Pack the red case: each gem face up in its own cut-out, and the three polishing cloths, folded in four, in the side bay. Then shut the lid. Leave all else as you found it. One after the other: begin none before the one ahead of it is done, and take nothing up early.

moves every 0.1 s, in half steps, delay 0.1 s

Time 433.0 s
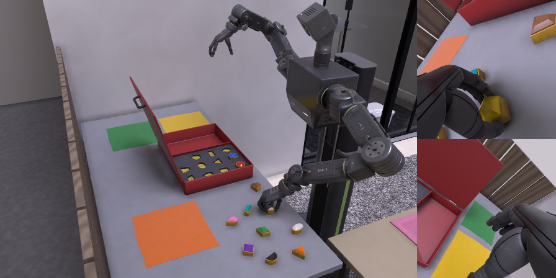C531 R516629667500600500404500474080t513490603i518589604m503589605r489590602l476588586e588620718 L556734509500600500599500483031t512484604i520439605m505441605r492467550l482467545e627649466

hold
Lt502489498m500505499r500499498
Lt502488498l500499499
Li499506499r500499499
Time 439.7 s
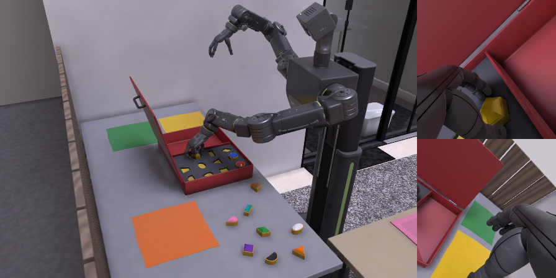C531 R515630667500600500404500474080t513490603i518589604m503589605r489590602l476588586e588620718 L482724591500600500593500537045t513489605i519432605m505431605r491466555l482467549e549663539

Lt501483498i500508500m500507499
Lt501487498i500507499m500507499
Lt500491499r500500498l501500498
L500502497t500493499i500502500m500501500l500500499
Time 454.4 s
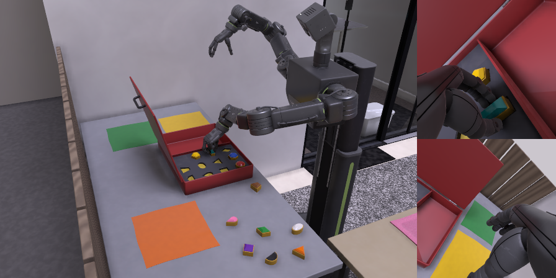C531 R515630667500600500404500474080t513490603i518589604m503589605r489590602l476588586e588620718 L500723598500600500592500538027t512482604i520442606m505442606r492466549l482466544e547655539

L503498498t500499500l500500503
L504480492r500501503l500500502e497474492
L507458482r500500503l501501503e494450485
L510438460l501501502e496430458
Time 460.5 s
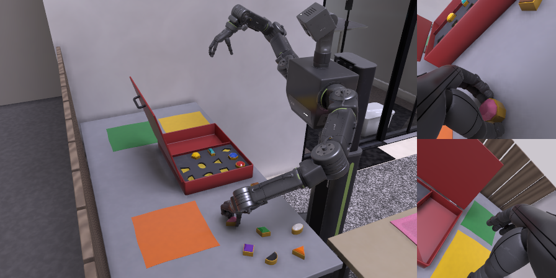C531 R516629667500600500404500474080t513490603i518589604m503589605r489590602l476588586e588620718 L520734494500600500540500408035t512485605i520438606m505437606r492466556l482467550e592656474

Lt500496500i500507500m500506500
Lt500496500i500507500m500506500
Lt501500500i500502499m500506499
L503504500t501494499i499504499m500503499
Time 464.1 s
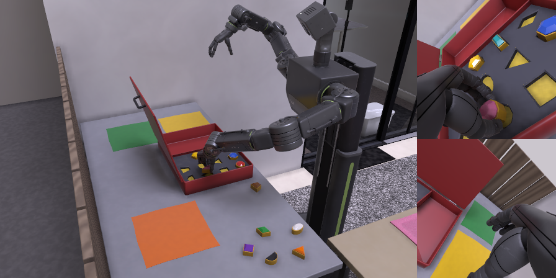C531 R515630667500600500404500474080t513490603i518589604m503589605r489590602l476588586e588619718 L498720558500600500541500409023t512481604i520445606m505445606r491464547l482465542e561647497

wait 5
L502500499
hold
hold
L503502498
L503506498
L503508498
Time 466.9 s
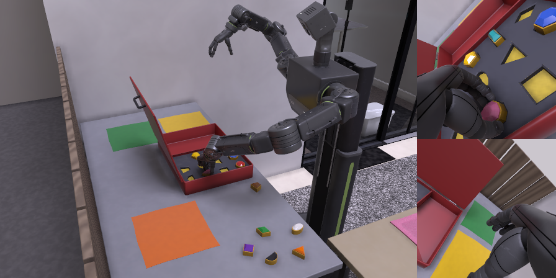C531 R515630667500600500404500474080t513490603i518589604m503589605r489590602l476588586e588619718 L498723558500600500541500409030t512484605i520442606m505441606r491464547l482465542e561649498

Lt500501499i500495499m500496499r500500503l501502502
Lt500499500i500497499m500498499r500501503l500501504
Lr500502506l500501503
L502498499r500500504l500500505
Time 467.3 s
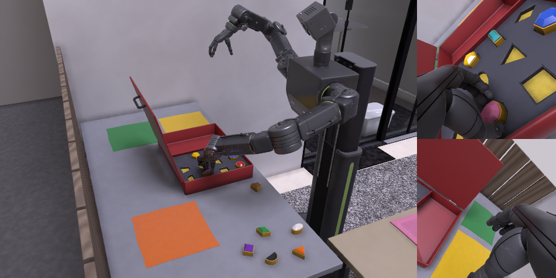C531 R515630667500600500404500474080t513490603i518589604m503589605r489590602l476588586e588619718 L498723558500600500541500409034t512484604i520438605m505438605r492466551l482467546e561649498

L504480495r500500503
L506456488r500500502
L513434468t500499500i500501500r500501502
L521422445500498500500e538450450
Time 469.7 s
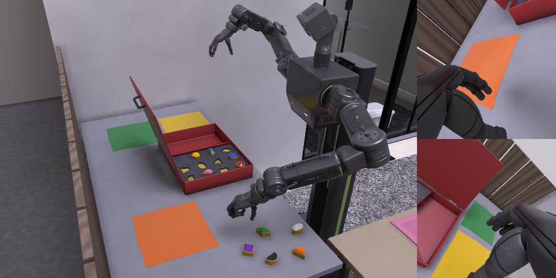C531 R516629666500600500404500474080t513490603i518589604m503589605r489590602l476588586e588620718 L527713470500600501597500475049t512492605i520430605m505430605r492466555l482467550e617642466

L529574424
L520572446
L512554469
L505532486498498501500
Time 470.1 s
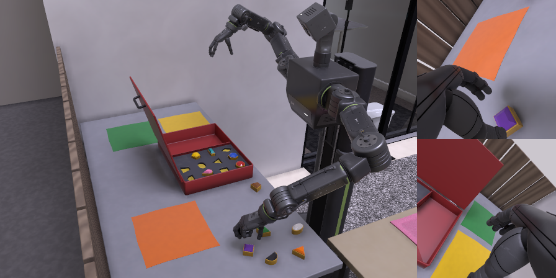C531 R516629666500600500404500474080t513490603i518589604m503589605r489590602l476588586e588620718 L531723460500600500598500480049t512492605i520430605m505430605r492466555l482467550e617645466

hold
hold
hold
hold
hold
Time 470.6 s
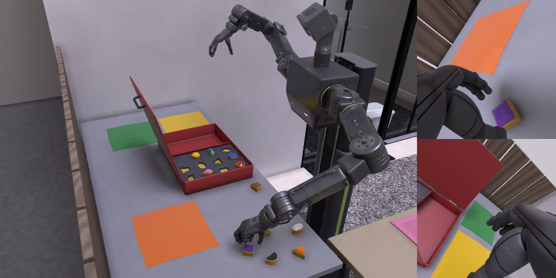C531 R516629666500600500404500474080t513490603i518589604m503589605r489590602l476588586e588620718 L531725459500600500598500481049t512492605i520430605m505430605r492466555l482467550e616646466

hold
L501506502
hold
hold
L501504502
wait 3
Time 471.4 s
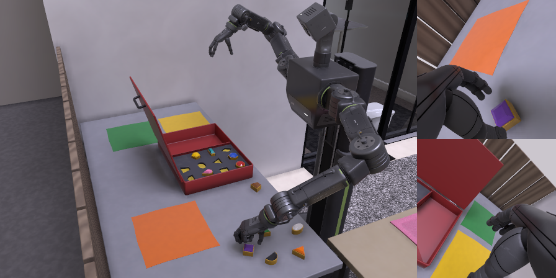C531 R516629666500600500404500474080t513490603i518589604m503589605r489590602l476588586e588620718 L531725460500600500598500481049t512492605i520430605m505430605r492466555l482467550e616646466

L497524500500504500500
L493544500502506499500
L493558500
L494556502
L498542501
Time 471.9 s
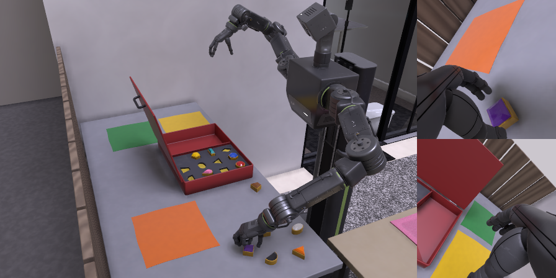C531 R516629666500600500404500474080t513490603i518589604m503589605r489590602l476588586e588620718 L530731460501600501598500478049t512492605i520430605m505430605r492466555l482467550e613649467

hold
hold
hold
hold
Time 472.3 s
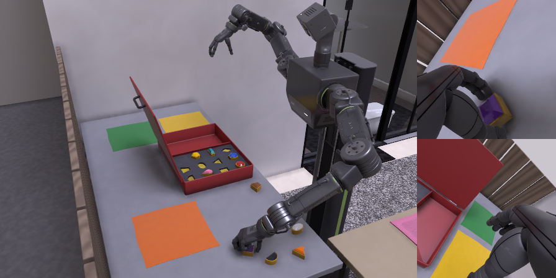C531 R516629666500600500404500474080t513490603i518589604m503589605r489590602l476588586e588620718 L530734460500600501598500478049t512492605i520430605m505430605r492466555l482467550e611650467

Lt500496500i500503500m500503500
Lt500494500i500505500m500505500
Li500505500m500505500
Lt500495500i500505500m500505500
Lt500496500i500505500m500505500
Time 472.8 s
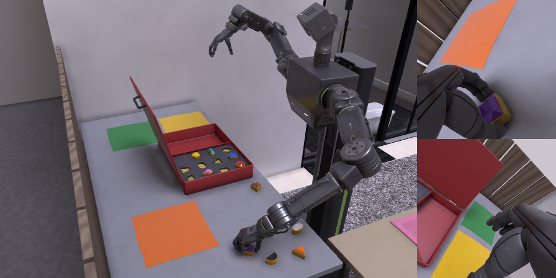C531 R516629666500600500404500474080t513490603i518589604m503589605r489590602l476588586e588620718 L530734460500600501598500478040t512487605i520434605m505434605r492466555l482467550e611650467

Lt500496500i500505500m500505500
Lt500496500i500505500m500505500
Lt500499500i499500500m501500500
Lt501494498i499502499m500502499l501500499
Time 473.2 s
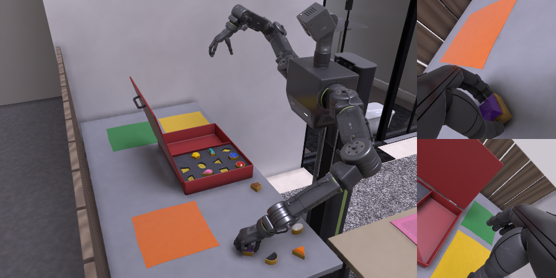C531 R516629666500600500404500474080t513490603i518589604m503589605r489590602l476588586e588620718 L530734460500600501598500478032t512484605i520439605m505439605r492466555l482467550e611650467

Lt501487497i499505499m500504498r500500498l501500498
Lt501484497i499507499m499507498
Lt501486497i499508499r500500498l500500498
Lt501486497m500508498r500500498l500500498
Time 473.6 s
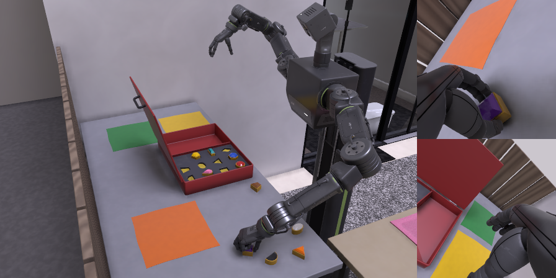C531 R516629666500600500404500474080t513490603i518589604m503589605r489590602l476588586e588620718 L530734460500600501598500478030t512482604i520439605m505439605r492466554l482467548e611650467

Lr500500498
Lr500500498l501500498
hold
Li500508498r500500498l500500498
L500500500
L501482504r500500498l500500498
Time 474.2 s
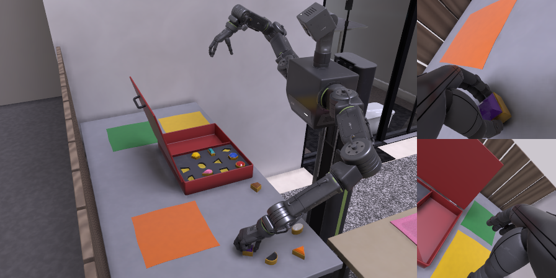C531 R516629666500600500404500474080t513490603i518589604m503589605r489590602l476588586e588620718 L530734460500600501598500478030t512482604i520440605m506439605r492466550l482467545e611650467

L500458510e514472495
L497432527e522458493
L494416546r500499499l500499499
L492412570500498500500
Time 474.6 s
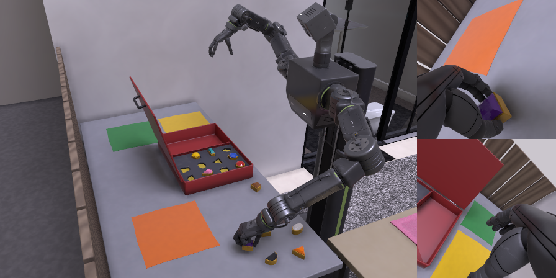C531 R516629666500600500404500474080t513490603i518589604m503589605r489590602l476588586e588620718 L529726463500600500598500478030t512482604i520440605m506439605r492466548l482466543e614645466

L491416586500494500500
L488424598500490500500e520476497
L487432607500486500500r500499499l500499500
L484440613500482500500
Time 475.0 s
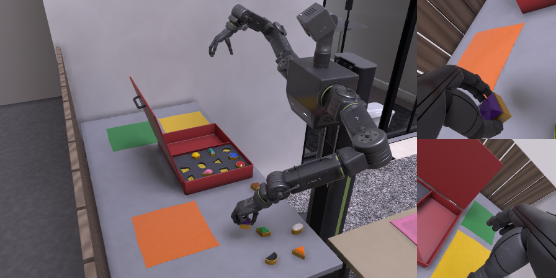C531 R516629667500600500404500474080t513490603i518589604m503589605r489590602l476588586e588620718 L527713476501600500598499482030t512482604i520440605m506439605r492465548l482465543e618641466

L482448617501480502500
L482454620501476502500
L483460622501474502500
L483466625501472502500
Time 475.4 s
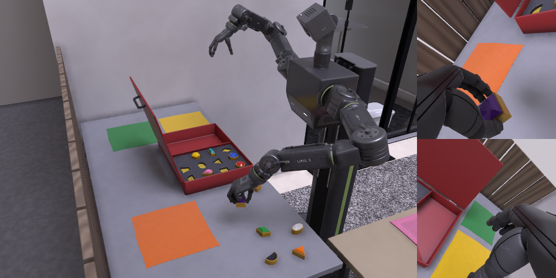C531 R516629667500600500404500474080t513490603i518589604m503589605r489590602l476588586e588620718 L525705494500600500600500493030t512482604i520440605m506439605r492465547l482465543e614639466

L483472625501472502500
L482478627501472502500
L482482627501472502500e395484530
L483488629501472502500e384484541
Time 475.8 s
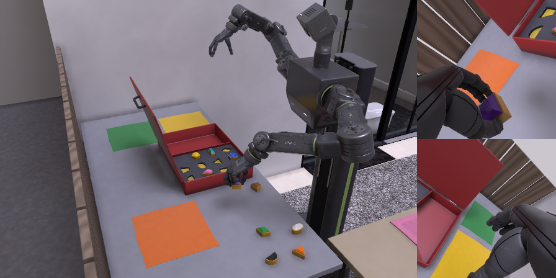C531 R516629667500600500404500474080t513490603i518589604m503589605r489590602l476588586e588620718 L522701513500600500600500508030t512482604i520440605m506439605r492465547l482465543e602637469

L482492630501472502500e375478553
L484500631500472500500e370484563
L483506629500474500500e370486576
L483516629500476500500e368478594
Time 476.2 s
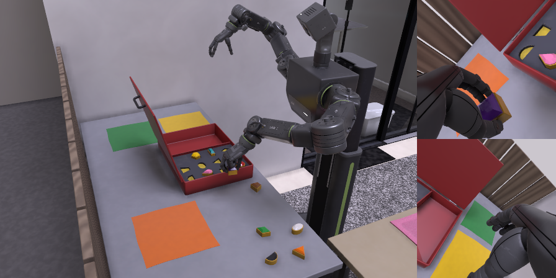C531 R516629667500600500404500474080t513490603i518589604m503589605r489590602l476588586e588619718 L519700533500600500597500523030t512482604i520440605m506439605r492465547l482465543e582634478

L483524629501478502500e371462612
L484538623500482500500e377454630
L485550615498484501500e391468632
L488568601e411502618
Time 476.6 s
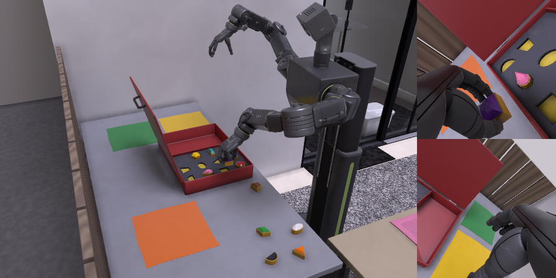C531 R515629667500600500404500474080t513490603i518589604m503589605r489590602l476588586e588620718 L516703550500600500595500532030t512482604i520440605m506439605r492465547l482465543e568630490

L490582584e431536595
L494586559501498502500e452552570
L497578537
L500556517
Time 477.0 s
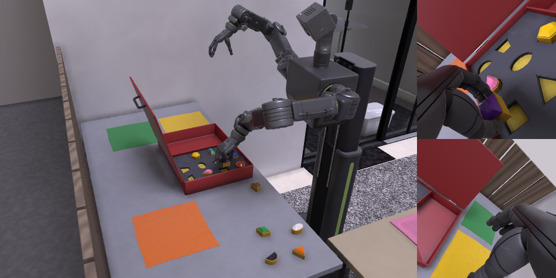C531 R515630667500600500404500474080t513490603i518589604m503589605r489590602l476588586e588620718 L514716563500600500594500535030t512482604i520440605m506439605r492465547l482465543e554635508

hold
hold
hold
hold
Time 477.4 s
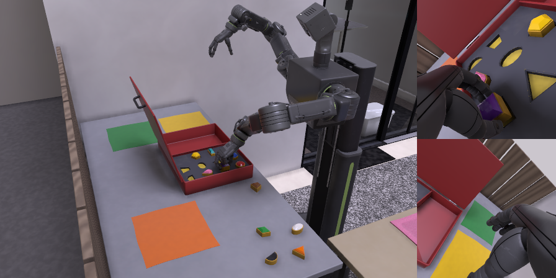C531 R515630667500600500404500474080t513490603i518589604m503589605r489590602l476588586e588620718 L514720564500600500594500535030t512482604i520440605m506439605r492465547l482465543e553638510

hold
hold
hold
L503500498
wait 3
L502500499500498500500
L500502497
L500506497500496500500
L500510497
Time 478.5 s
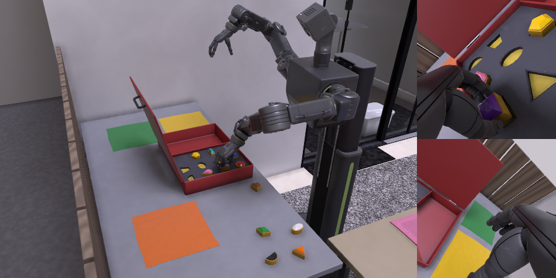C531 R515630667500600500404500474080t513490603i518589604m503589605r489590602l476588586e588620718 L514720564500600500593500536030t512482604i520440605m506439605r492465547l482465543e553638509

L502510499
L502512499
L503510500
L503512500
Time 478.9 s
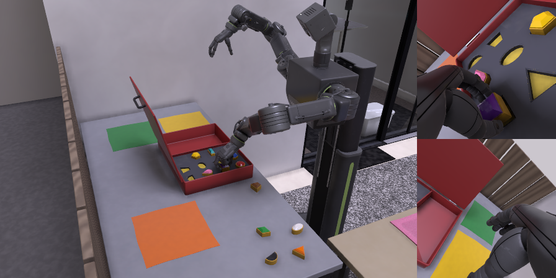C531 R515630667500600500404500474080t513490603i518589604m503589605r489590602l476588586e588620718 L514722564500600500593500537030t512482604i520440605m506439605r492465547l482465543e553639510

L502510499
L502508499
hold
hold
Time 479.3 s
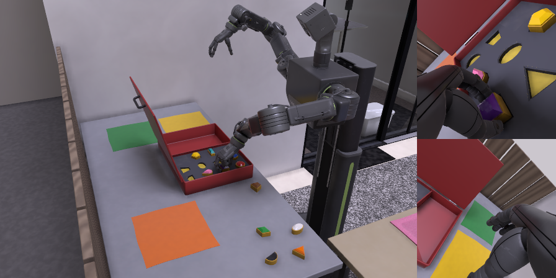C531 R515630667500600500404500474080t513490603i518589604m503589605r489590602l476588586e588620718 L514723564500600500593500537030t512482604i520440605m506439605r492465547l482465543e553640510

hold
Lt501489498i500505499m499506498r500499500
L502500499t500496500i500502500m500502500r500499500
L502498499t500501500i500499500m500499500r500501500
Lt500501500r500501500
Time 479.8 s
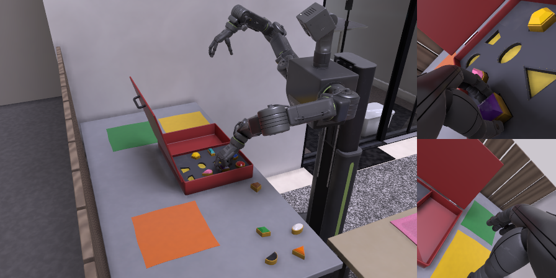C531 R515630667500600500404500474080t513490603i518589604m503589605r489590602l476588586e588620718 L514723564500600500593500537031t512483605i521439605m505439605r492464547l482465543e553640510

Lt500501500i500498500m500498500
Lt500502500i500497500m500497500
Lt500504500i500495500m500495500r500500501l500501501
Lr500502502l500500502
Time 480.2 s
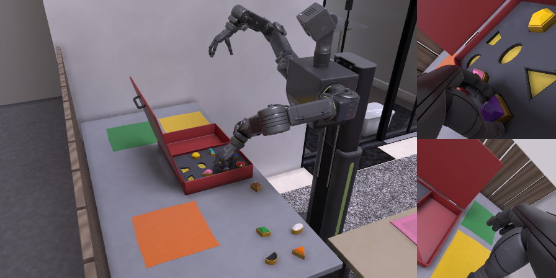C531 R515630667500600500404500474080t513490603i518589604m503589605r489590602l476588586e588620718 L514723564500600500593500537038t512486605i521435605m506435605r492465547l482465543e553640510

Lr500501505l500501503
Li499499500l501502503
L504498499r500500503l501502504
L505478496
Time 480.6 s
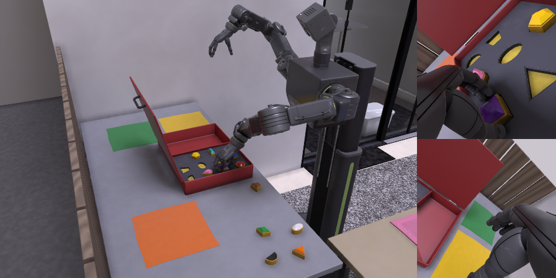C531 R515630667500600500404500474080t513490603i518589604m503589605r489590602l476588586e588620718 L514723564500600500593500537043t512488605i520433605m506433605r492466552l482467547e553640510

L506454491r500500502l500500502e509462486
L511428474e519426476
L518412454r500500502l500500501e534402462
L528412430500506500500l500500501e555402440
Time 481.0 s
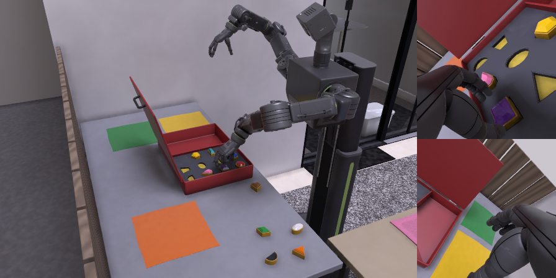C531 R515630667500600500404500474080t513490603i518589604m503589605r489590602l476588586e588620718 L515714561499600500593501537043t512488605i520433605m506433605r492466554l482467549e555632507

L536422411499514498500e578426407
L539442402499526498500
L539458402499536498500e608482383
L537474408500544500500e616504387
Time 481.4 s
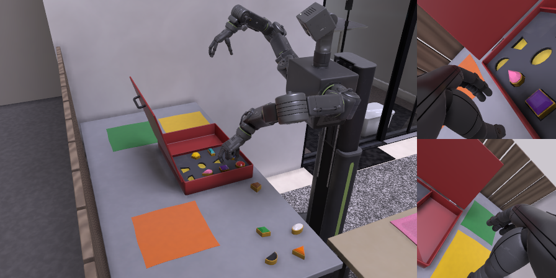C531 R515630667500600500404500474080t513490603i518589604m503589605r489590602l476588586e588620718 L520703547500600500596500527043t512488605i520433605m506433605r492466555l482467550e568622492

L534482418500548500500t500501500i500499500m500499500e621522394
L531490425500550500500e620532407
L528498427500550500500e618536421
L526502431500550500500e611536435
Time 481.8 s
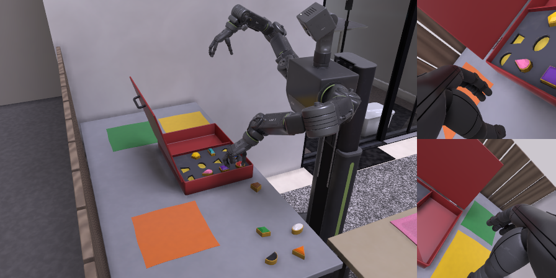C531 R516629667500600500404500474080t513490603i518589604m503589605r489590602l476588586e588620718 L525701535500600500600500501044t512489605i520432605m506432605r492466555l482467550e586626477

L526504434500550500500e607534446
L525506437500550500500e600534456
L525506437500550500500e592530467
L524508438500550500500e581530475
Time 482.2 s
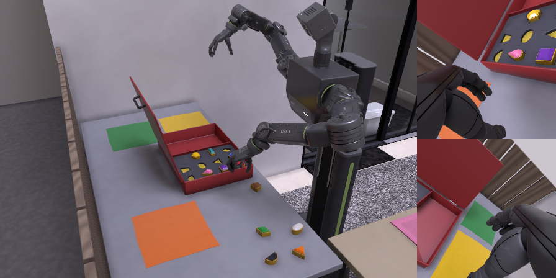C531 R516629667500600500404500474080t513490603i518589604m503589605r489590602l476588586e588620718 L529701525500600500597500475044t512489605i520432605m506432605r492466555l482467550e601631470

L522510439500550500500e575528480
L522512442500550500500e565528484
L522512442501550502500e556528488
L522514442501550502500
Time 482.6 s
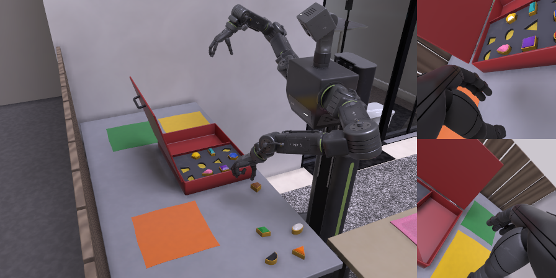C531 R516629667500600500404500474080t513490603i518589604m503589605r489590602l476588586e588620718 L532702516501600500587499451044t512489605i520432605m506432605r492466555l482467550e612636467

L523516441500552500500
L523518441500552500500
L523520441500552500500
L523522441500552500500
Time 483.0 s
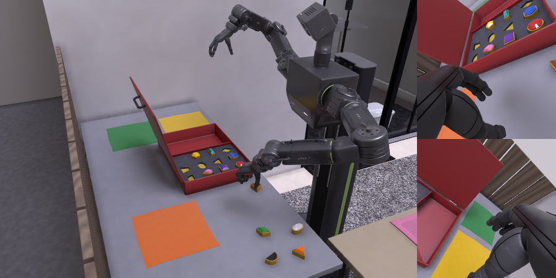C531 R516629667500600500404500474080t513490603i518589604m503589605r489590602l476588586e588620718 L535704507501600500571499430044t512489605i520432605m506432605r492466555l482467550e617638466

L524524438501550502500
L524526435501550502500
L524530435501550502500
L526536431500552500500
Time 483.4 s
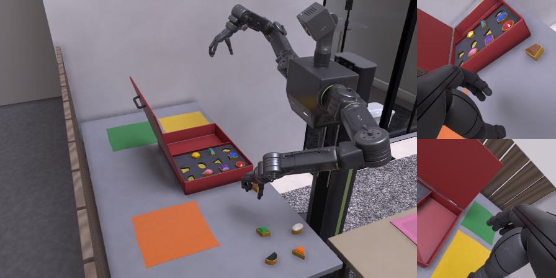C531 R516629666500600500404500474080t513490603i518589604m503589605r489590602l476588586e588620718 L539708497500600500551500414044t512489605i520432605m506432605r492466555l482467550e617641466

L528544430498550501500
L529558424498546501500
L530570423498538501500e470518503
L525578437500528500500e471518504
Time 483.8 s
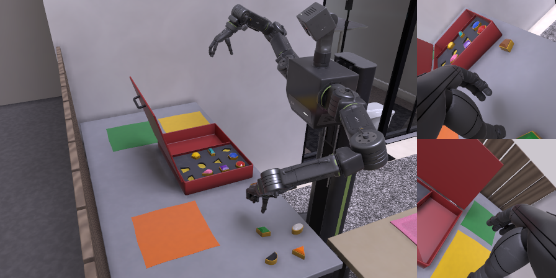C531 R516629667500600500404500474080t513490603i518589604m503589605r489590602l476588586e588620718 L543715486500600500528500404044t512489605i520432605m506432605r492466555l482467550e614643466

L518574454e471518504
L511556474
L506534488497502500500
hold
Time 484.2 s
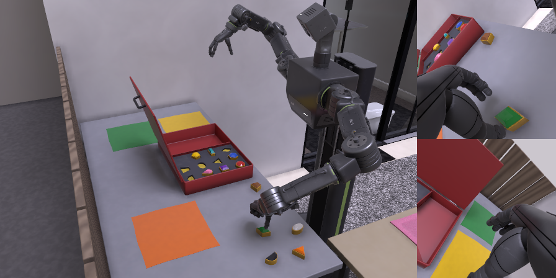C531 R515629666500600500404500474080t513490603i518589604m503589605r489590602l476588586e588620718 L545724480500600501521501402044t512489605i520432605m506432605r492466555l482467550e611646467

hold
hold
hold
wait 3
L501504502
